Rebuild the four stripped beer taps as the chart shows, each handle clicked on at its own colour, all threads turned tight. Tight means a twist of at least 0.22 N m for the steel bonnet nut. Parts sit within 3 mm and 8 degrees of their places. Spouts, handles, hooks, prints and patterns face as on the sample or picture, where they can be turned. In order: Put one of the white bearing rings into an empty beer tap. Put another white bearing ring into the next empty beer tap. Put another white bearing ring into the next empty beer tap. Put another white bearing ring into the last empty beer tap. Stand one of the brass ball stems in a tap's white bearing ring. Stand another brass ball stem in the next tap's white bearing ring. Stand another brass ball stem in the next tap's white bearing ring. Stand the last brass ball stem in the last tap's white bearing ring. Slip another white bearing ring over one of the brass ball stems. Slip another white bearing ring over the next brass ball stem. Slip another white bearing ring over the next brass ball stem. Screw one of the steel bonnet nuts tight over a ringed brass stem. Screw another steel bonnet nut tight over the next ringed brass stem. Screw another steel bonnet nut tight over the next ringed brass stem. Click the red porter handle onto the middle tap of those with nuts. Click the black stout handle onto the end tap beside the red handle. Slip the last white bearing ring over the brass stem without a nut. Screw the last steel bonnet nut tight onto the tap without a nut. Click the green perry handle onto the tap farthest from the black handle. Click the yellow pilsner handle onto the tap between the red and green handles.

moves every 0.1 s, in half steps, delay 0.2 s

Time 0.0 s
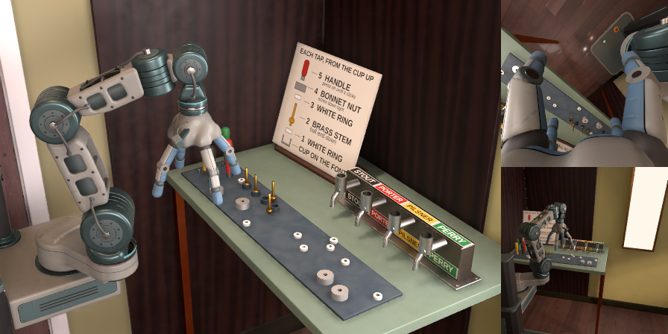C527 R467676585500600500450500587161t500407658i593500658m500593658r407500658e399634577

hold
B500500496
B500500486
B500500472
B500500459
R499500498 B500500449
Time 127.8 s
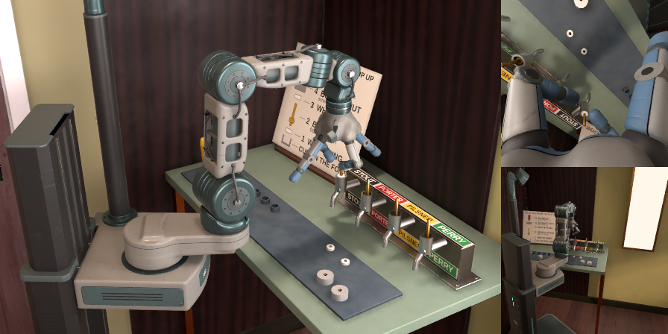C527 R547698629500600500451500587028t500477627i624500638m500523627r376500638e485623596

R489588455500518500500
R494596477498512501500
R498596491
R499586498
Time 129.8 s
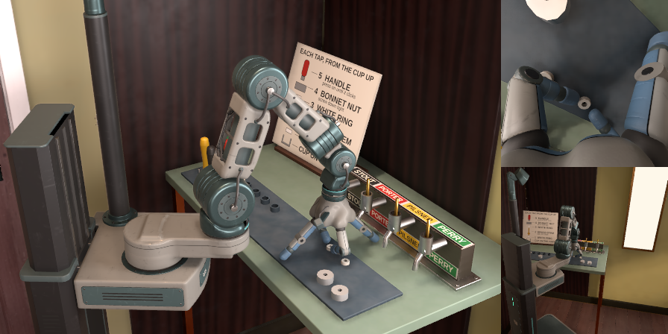C527 R543747616497600499467500594028t500477627i624500638m500523627r376500638e501627598

hold
hold
R497508500500500500500t500505500m500495500
hold
Rt500505500m500495500
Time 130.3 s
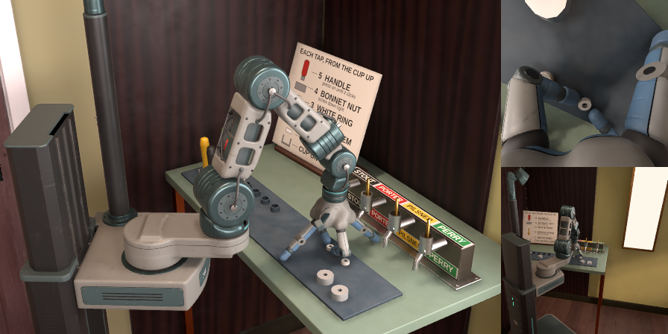C527 R544747616497600499467500594028t500477627i626500636m500523627r374500636e502627599

Rt500501500m500499500
Rt500502499i497500503m500497498r503500503
Rt500503498i494500506m500495497r507500506
Ri493500507m500495496r507500507
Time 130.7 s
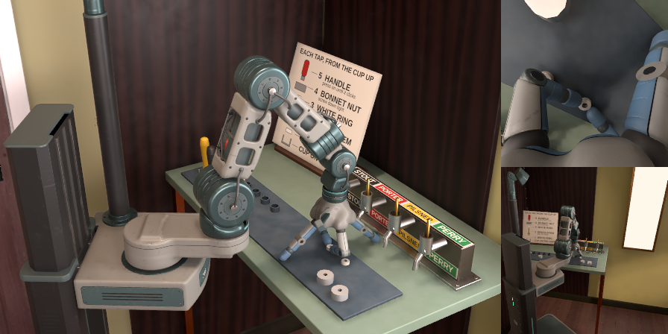C527 R544747616497600499467500594018t500482627i626500636m500518627r374500636e502627599

Rt500501499m500498499
Rt500501500i493500507m500499500
hold
Rr507500507
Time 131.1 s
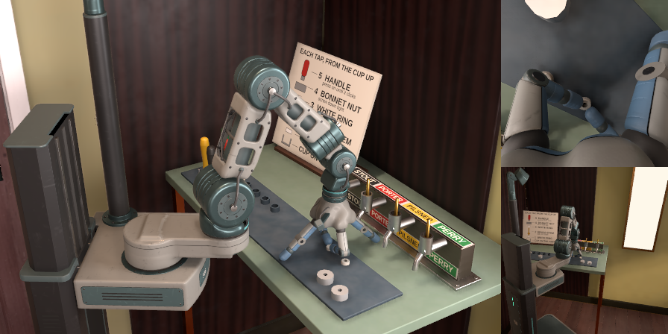C527 R544747616497600499467500594012t500484626i625500637m500515625r374500637e502627598

hold
Rt500501500
hold
Rr507500507
hold
R499506498
R499504498
R497500500i493500507r507500507
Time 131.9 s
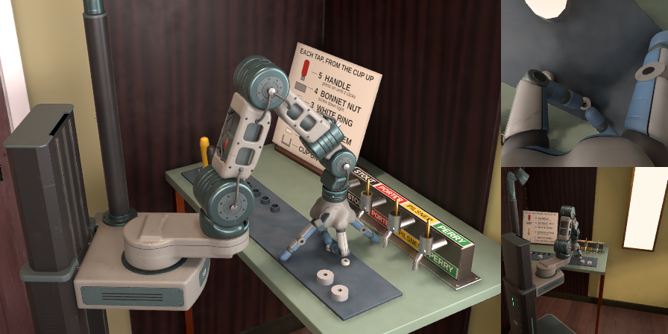C527 R544747616497600499467500594012t500484626i625500637m500515626r375500638e502627598

R497496500t500501499m500498499
R499492498t500502499i492500506m500497499r508500506
R500488500i492500506r508500506
R500480500i493500505m500496498r507500505
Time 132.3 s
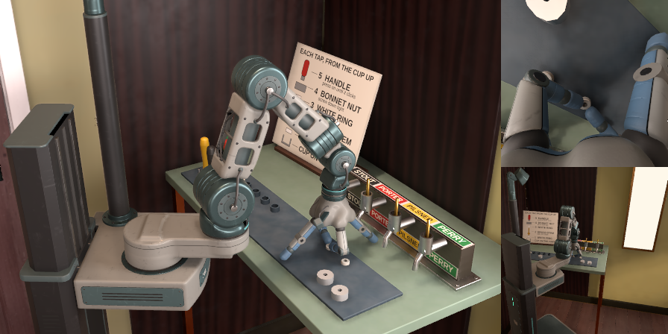C527 R543746616497600499467500594012t500485626i622500640m500515626r380500641e501627598

R500470500t500503498i493500505r507500505
R500450500500500497500i493500505r507500505
R500432500502500496500i493500505r507500505
R499414498i493500505m500495496r507500504
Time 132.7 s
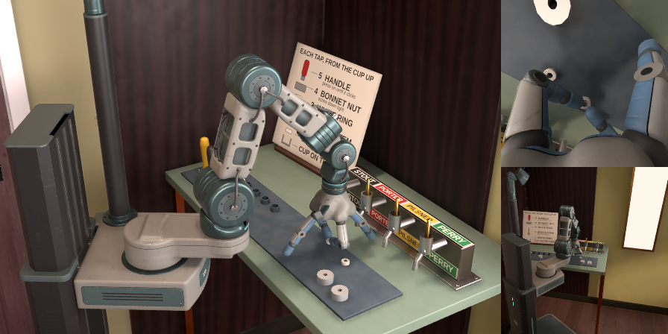C527 R543740616497600499467500594011t500485627i613500647m500515627r388500648e498626597

R500404500500500497500i493500504r507500504
R507400505i493500504
R516400513r505500503
R532408523i495500502r504500502
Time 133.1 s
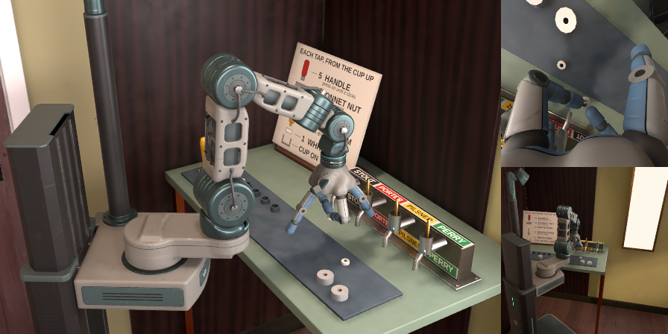C527 R543721616501600500467500594011t500485626i605500652m500515627r396500653e485623591

R545418533
R559434545i496500502
R570452551r502500501
R575478555
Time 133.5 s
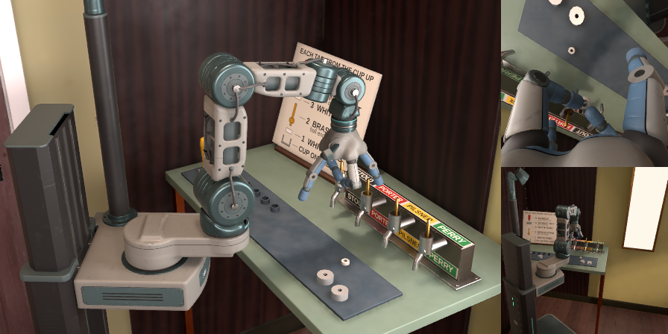C527 R551702621501600500467500595011t500485626i599500655m500515627r401500655e484623592

R570500551
R546526535
R525542518
R509538505
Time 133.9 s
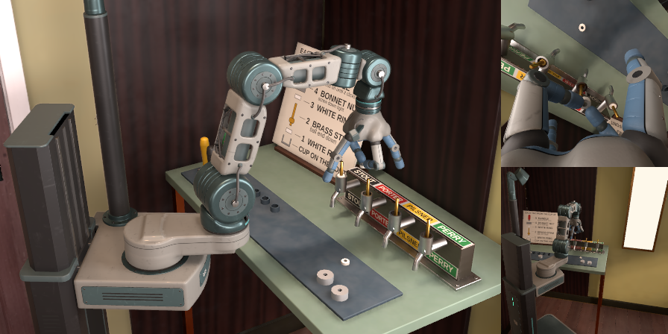C527 R566699633500600500467500594011t500485626i597500656m500515627r402500656e501627603

R503526503
R500514500
hold
hold
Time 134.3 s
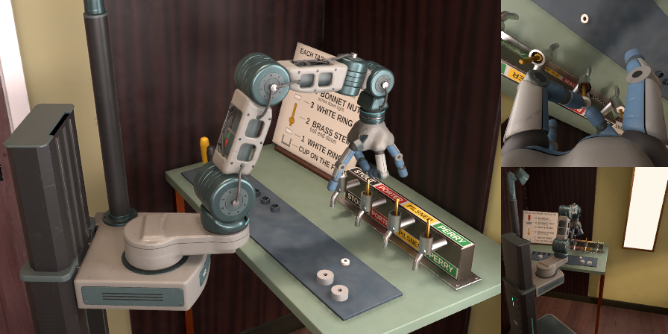C527 R567705634500600500467500594011t500485626i597500656m500515627r402500656e503627604

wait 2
R500502500t500502499
R501504502
R501508502t500502500m500496496
R500510500t500502499
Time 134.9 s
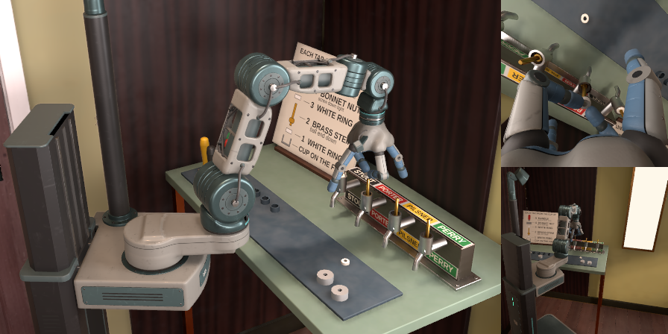C527 R567705634500600500467500594011t500485627i597500656m500515627r402500656e503627604

R499510498i501500499r499500499
R499510498i502500499m500497497
R500510500m500497498r498500499
R500510500
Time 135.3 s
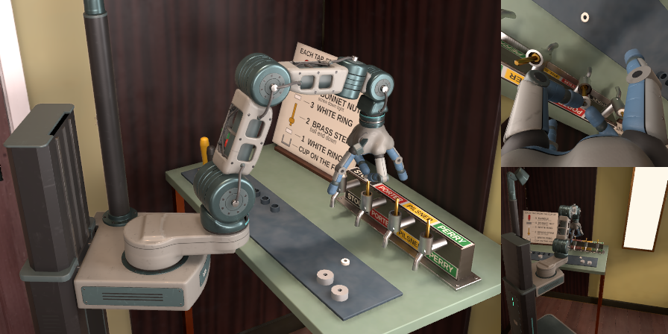C527 R567708634500600500467500594011t500485628i598500656m500515626r402500656e503628604

R500510500i502500499r498500499
R500510500
R500510500i502500499r498500499
R500510500
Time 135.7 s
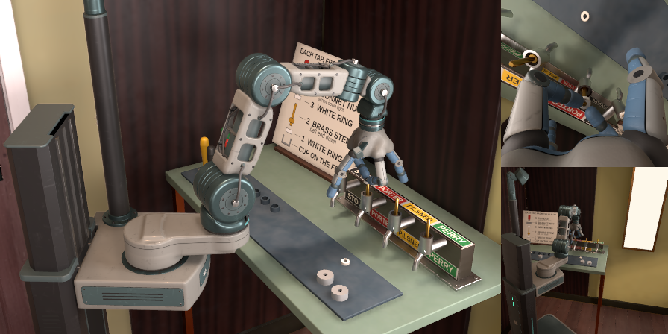C527 R567710634500600500467500594011t500485628i600500655m500515627r400500655e503628604

R500510500
R500510500
R500510500
R499510498
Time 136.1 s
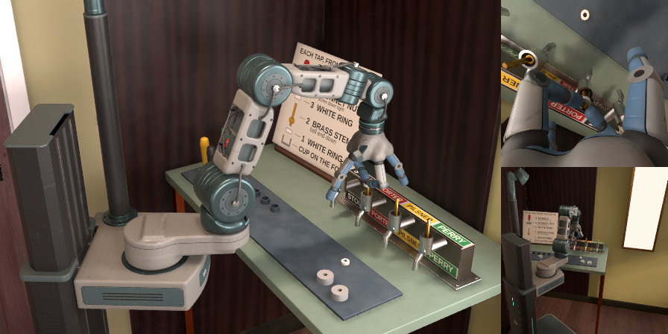C527 R567712634500600500467500594011t500485628i601500654m500515627r398500654e504628605

R499510498
R500508500
R500508500
R500510500
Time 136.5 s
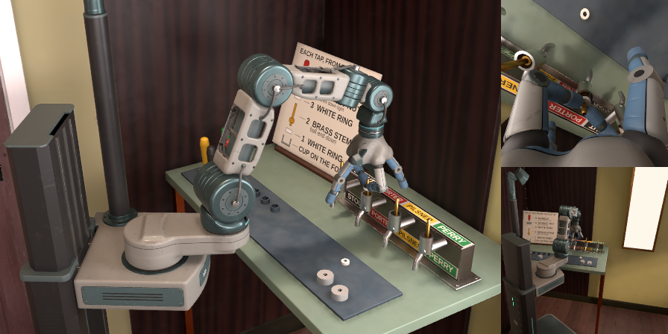C527 R567714634500600500467500594011t500485628i601500654m500515627r398500654e505628605

R500510500m500498499
R500510500
R500510500
R500510500
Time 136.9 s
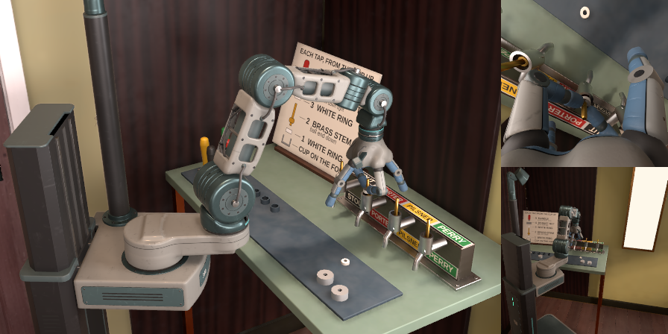C527 R567716634500600500467500594011t500485628i601500654m500515627r398500654e505629605

hold
R500502500
hold
hold
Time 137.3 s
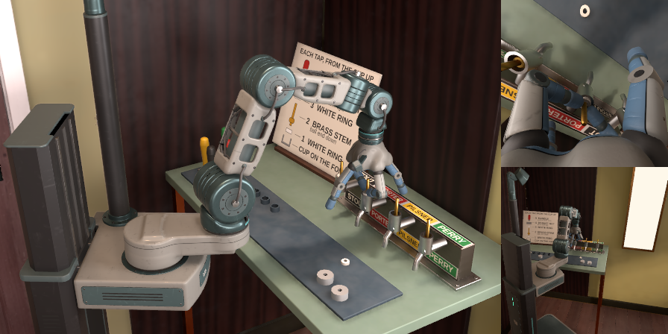C527 R567718634500600500467500594011t500485628i601500654m500515627r398500654e506629605

Rt500501499m500499499
Rt500500501m500500499
Rt500498500m500502500
Rt500495500m500505500
Rt500492499i507500496m500508500r494500496
Ri514500491m500507500r486500491
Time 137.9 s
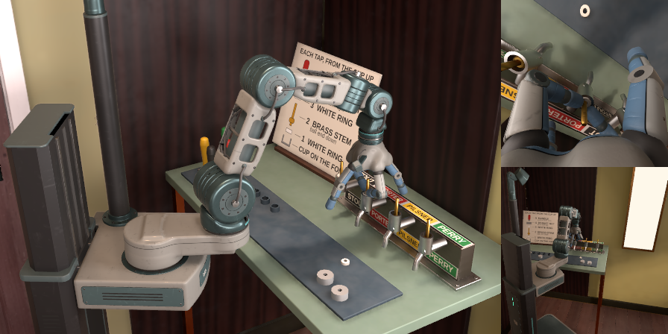C527 R567718634500600500467500594013t500484628i601500654m500516627r398500654e506629605

Rt500496500i514500491r486500491
Ri514500490r487500491
Ri511500492r490500492
Ri509500493r492500493
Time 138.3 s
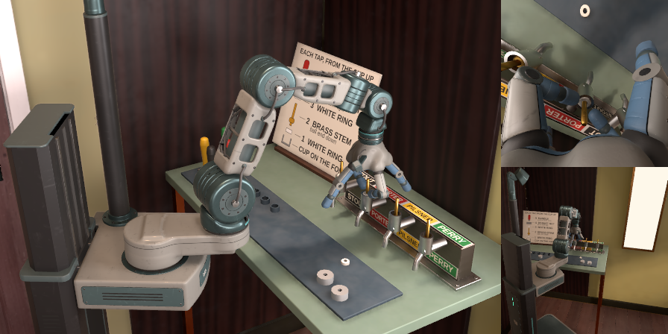C527 R567718634500600500467500594028t500477627i615500646m500523627r385500645e506629605

R500492500r494500495
R499480498
R499462498i501500499
R500444500
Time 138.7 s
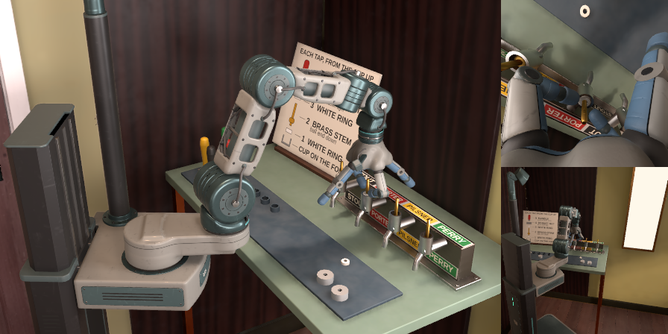C527 R567717634500600500467500594028t500477627i623500639m500523627r377500639e505629605

R501430502
R500422500
R494428487500502500500
R484448467500508500500
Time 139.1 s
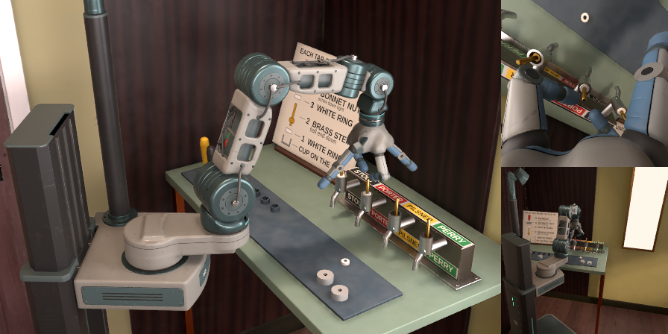C527 R567704634501600500467500594028t500477627i624500639m500523627r376500638e503627604

R471472441500514503500
R463496422500520503500
R458516413500522500500
R458530413500524500500
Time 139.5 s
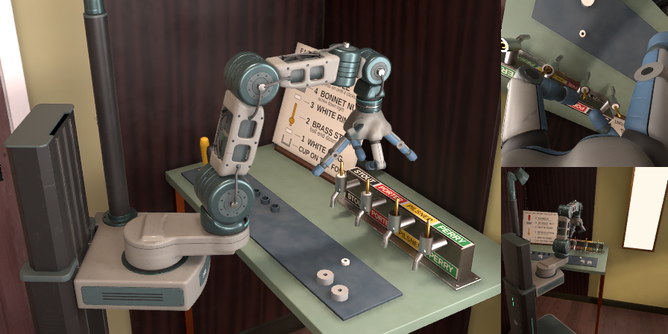C527 R563695625500600500474500597028t500477627i624500639m500523627r376500638e497625600

R461544421498524501500
R466560430498522501500
R472576446500520500500
R482588465500516500500
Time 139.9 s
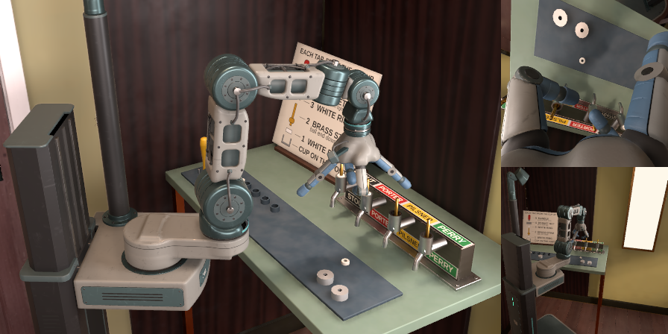C527 R554703607500600500492500600028t500477627i624500639m500523627r376500638e487623590

R492594483
R498592494498502501500
R499580498
R498562501
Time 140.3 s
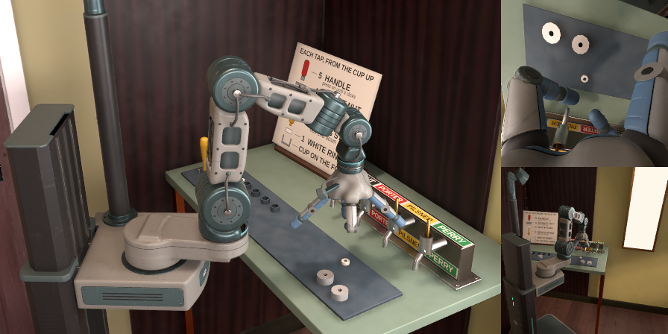C527 R551724600500600500501500600028t500477627i624500639m500523627r376500638e490624588

R500546503
R500534500
R500522500
hold
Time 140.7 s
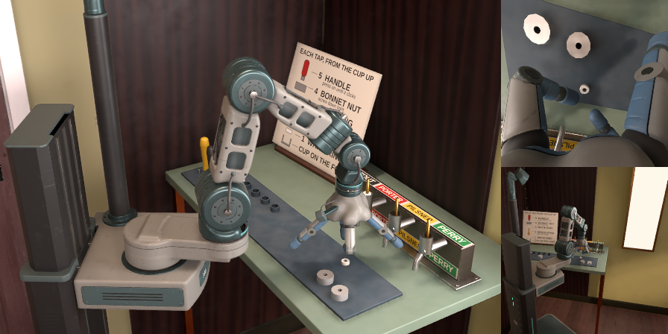C527 R551735600500600500501500600028t500477627i624500639m500523627r376500638e495625589

hold
R500500500
hold
R500510500
R498528501500502503500
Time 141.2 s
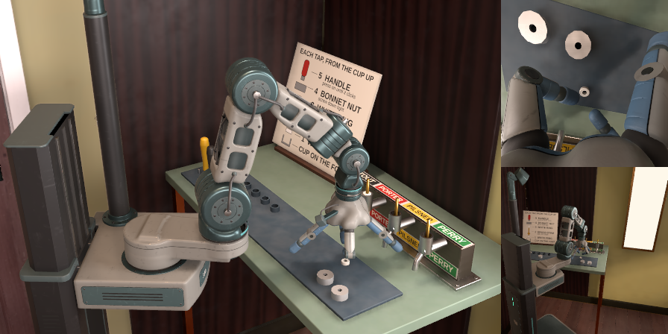C527 R551737600500600500501500600028t500477627i624500639m500523627r376500638e497625589

R498540501501502504500
R501538502501500504500
R502530499
R500522500
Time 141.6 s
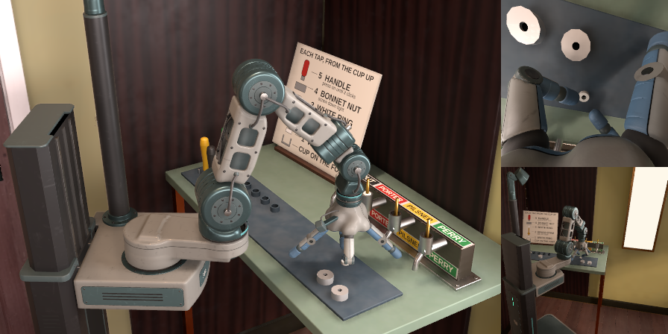C527 R551743600498600500502500600028t500477627i624500639m500523627r376500638e503627590

R500516500
R500512500i501500499
Ri501500499
R497508500
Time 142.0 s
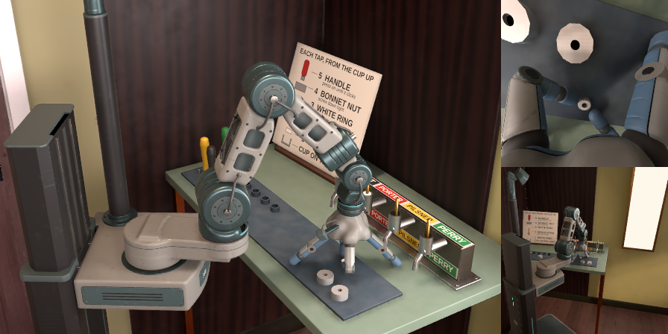C527 R551747600497600500502500600028t500477627i625500637m500523627r375500637e506628591

Ri499500501r503500503
hold
Ri498500502r504500504
Rt500505500i497500503m500495500r503500503
hold
Rt500505500
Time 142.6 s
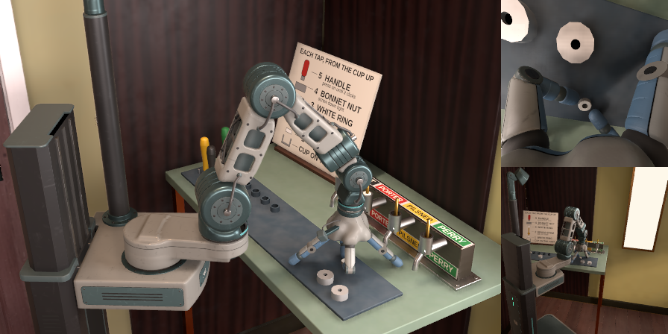C527 R551747600497600500502500600027t500477628i627500635m500523627r374500636e506628591

hold
Rt500501499i497500503m500498499r503500503
Rt500503498i494500506m500496497r506500506
Ri493500507r507500507
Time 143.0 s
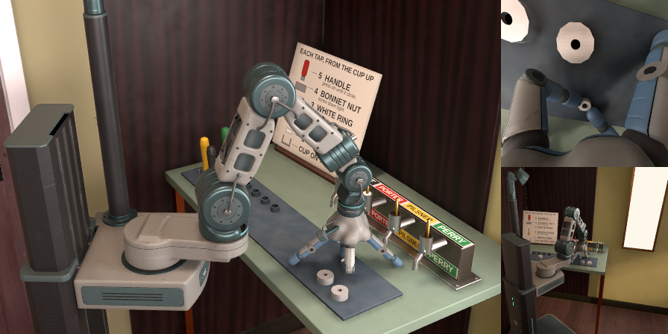C527 R551747600497600500502500600018t500482627i627500636m500519627r373500636e506628591

Rt500502499m500498498
Ri493500507m500499500
Rm500499501r507500507
hold
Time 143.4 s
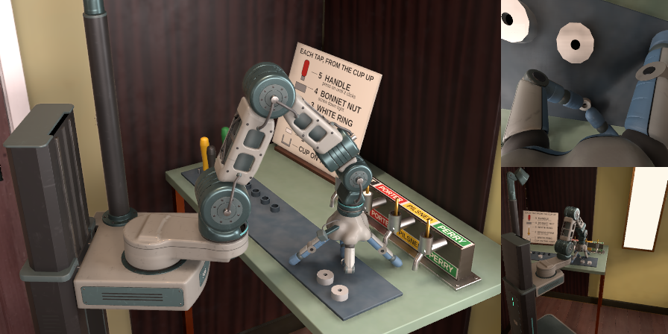C527 R551747600497600500502500600013t500484626i626500637m500516625r374500637e506628591

Rt500501500
Ri493500507r507500507
hold
hold
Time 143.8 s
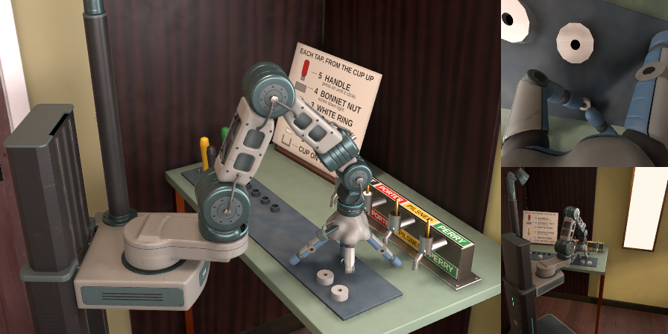C527 R551747600497600500502500600012t500484626i625500637m500515625r375500637e506628591

R498506501m500499500r507500507
R498504501
R500500500t500501500i493500507
R500496500m500498499r508500506
R500492500t500502499i492500506r508500506
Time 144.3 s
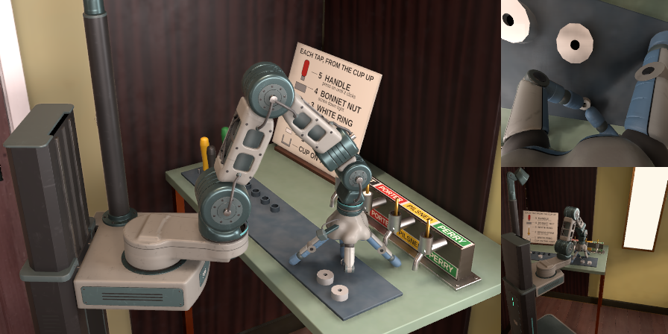C527 R551747600497600500502500600012t500485626i624500638m500515626r377500639e505628591

R500488500i492500506m500497498r507500506
R500480500t500503498i493500505m500496498r507500505
R500468500i493500505r507500505
R497450500500500497500i493500505r507500505
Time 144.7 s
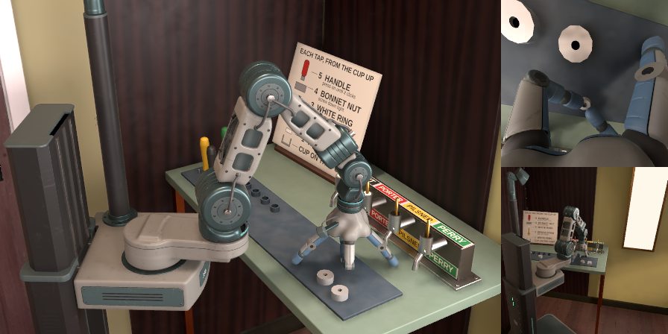C527 R551744600497600500502500600011t500485626i616500645m500515626r385500646e503627590

R500432500i493500505r507500505
R500416500500498497500i493500505m500495496r507500504e443484497
R503404500500496497500i493500504r506500503
R507398502499492498500i493500504
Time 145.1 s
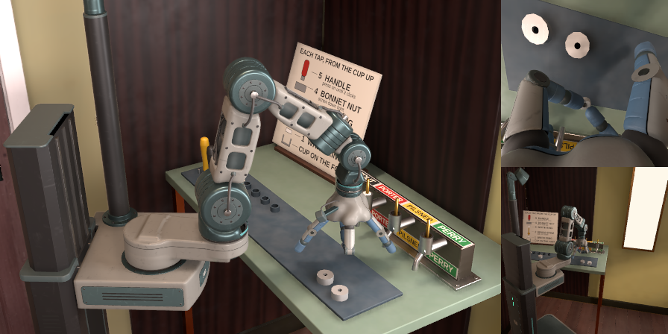C527 R551732600499600500502500600011t500485626i609500649m500516627r392500651e496625589

R514396504500488500500i494500503r505500503
R521400506500488503500i494500503r506500503
R528402509500486503500
R538406513500486500500
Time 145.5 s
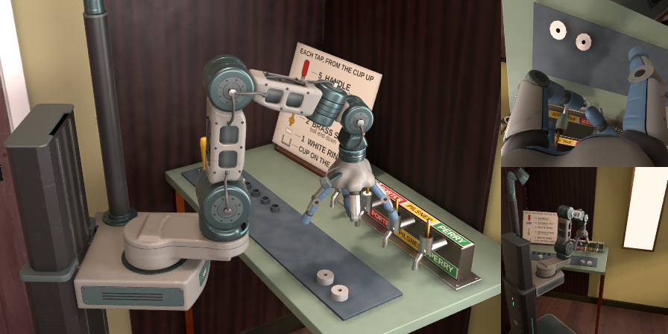C527 R553707601500600500494500600011t500485626i601500654m500516627r399500654e485623588

R551412515500486500500
R562420519498486501500
R572434522498486501500
R580456526500486500500
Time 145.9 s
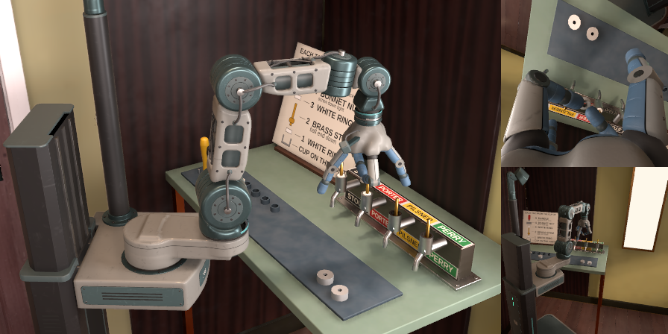C527 R563688604500600500483500599011t500485626i599500655m500516627r402500656e493624590

R581480524500488500500
R561516518500492500500
R536548509
R515568503
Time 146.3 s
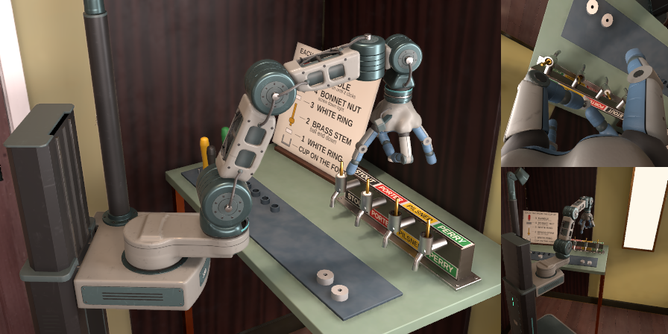C527 R578682609499600500476500597011t500485626i599500655m500516627r402500656e506628595

R506578501
R500572500t500502499i499500501m500494495
R498556501
R500542500
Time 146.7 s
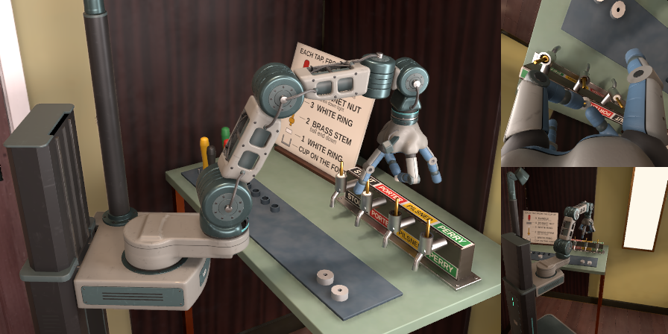C527 R581699610499600500475500597011t500485627i598500655m500515627r402500656e510630595

R500530500
R499516498
Rt500503498i501500499m500495495
R500500500
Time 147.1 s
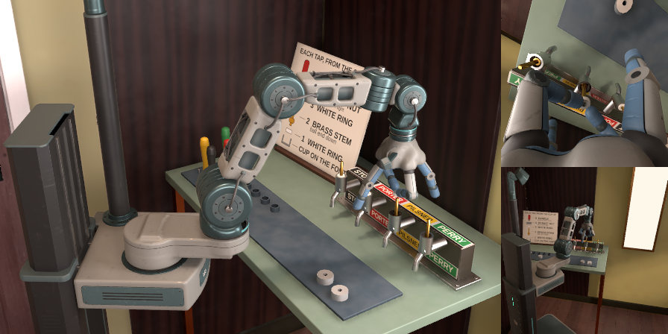C527 R581705610500600500475500597011t500485627i598500656m500515627r402500656e511630595

hold
Ri499500500m500496496
R500502500m500496497
R500504500m500497497
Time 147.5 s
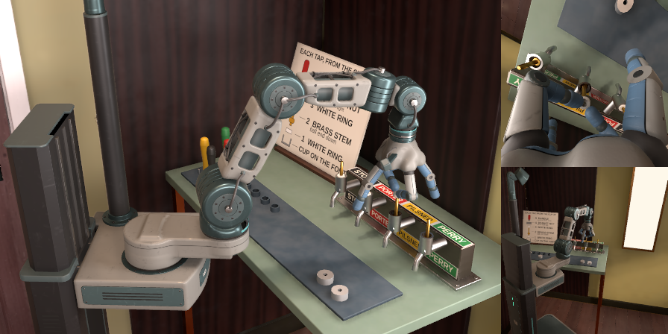C527 R581705610500600500475500597011t500485628i598500655m500515626r402500656e511630595

R500508500m500497498
R499508498
R499510498t500502498i501500500m500497498r499500500
R500510500i502500499r499500499
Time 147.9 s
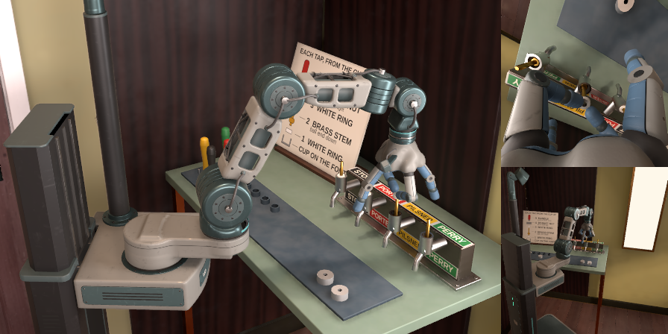C527 R581707610500600500475500597011t500485628i597500656m500515627r402500656e511630595

R500510500i503500499r498500499
R500510500
R500510500
R500510500i501500499r498500499
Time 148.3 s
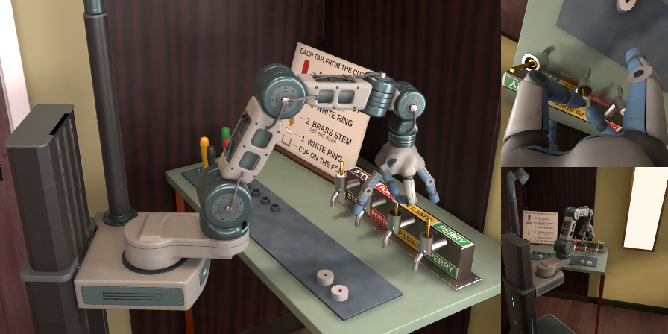C527 R581709610500600500475500597011t500485628i599500655m500515627r401500655e511631595

R500508500i501500499m500498498
R500508500r498500499
R500510500t500502498
R500510500
